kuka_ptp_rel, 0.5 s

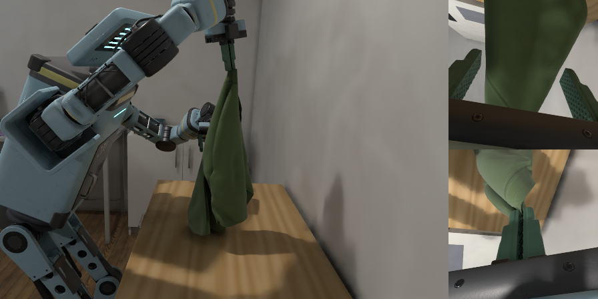R joints 152 21 -83 69 -68 111 -62, 496 -125 1348, 21 7 -98, 87 45 21, 3. L joints 68 34 -32 111 94 -72 -31, 479 64 1051, 7 -88 -48, 100 8 0, 91. Torso joints 438. Base. Camera 408 -1129 1370, 8 96 -26, 100 -7 6

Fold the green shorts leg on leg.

R: PTP_REL {A1 0.47, A2 1.01, A3 0.25, A4 5.09, A5 -5.92, A6 -1.99, A7 -11.02}
R: GRIP(5.4)
